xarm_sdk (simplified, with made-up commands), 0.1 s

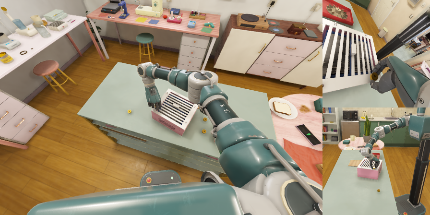R 518 -10 133, 0 1 -100, -96 -28 0, 23, tips 15 28 124, 23 66 126, 6 65 125, -10 41 66, -22 39 60. Base. Head -5 58. Camera 124 -7 738, 53 -5 -85, -9 -100 0
arm.set_servo_cartesian([518.3, -10.4, 133.1, -180.0, 0.8, -73.5])
arm.set_gripper_position(203)
arm.move_thumb(15.3, 27.6, 124.2)
arm.move_index(23.5, 65.6, 125.5)
arm.move_middle(6.3, 65.5, 125.1)
arm.move_ring(-9.8, 40.7, 65.7)
arm.move_little(-21.6, 39.3, 59.7)
base.move(0.0, 0.0, 0.0)
head.move(-4.9, 58.0)

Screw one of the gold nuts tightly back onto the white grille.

arm.set_servo_cartesian([518.6, -12.1, 133.3, -179.7, 0.4, -71.3])
arm.set_gripper_position(151)
arm.move_thumb(15.3, 29.1, 124.3)
arm.move_index(23.5, 63.1, 125.0)
arm.move_middle(6.3, 60.4, 125.2)
arm.move_ring(-9.8, 40.7, 65.5)
arm.move_little(-21.4, 39.4, 59.7)
base.move(0.0, -0.1, 0.0)
head.move(-4.8, 57.8)
